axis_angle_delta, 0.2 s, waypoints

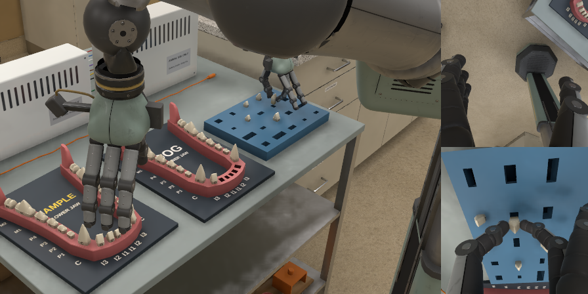R 286 -660 70, 0 0 -100, -86 51 0, 14, tips 0 -16 145, 23 93 137, 0 15 147, -23 95 136. L 425 316 403, 0 0 -100, 0 -100 0, 126, tips 0 76 145, 23 -74 147, 0 -74 147, -23 -74 147. Base. Camera 203 929 882, 13 -83 -54, -98 -18 5

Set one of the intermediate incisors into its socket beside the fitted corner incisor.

right position: 0.4 2.0 2.8; rotation: 0.17 0.05 -0.98 0.8; gripper: 0.0; thumb: 0.0 0.2 -0.1; index: 0.0 0.5 -0.4; middle: 0.0 -0.4 -0.1; ring: 0.0 0.1 -0.1
left position: 0.0 0.0 0.0; rotation: -0.41 -0.91 0.05 0.1
base: 0.0 0.0 0.0
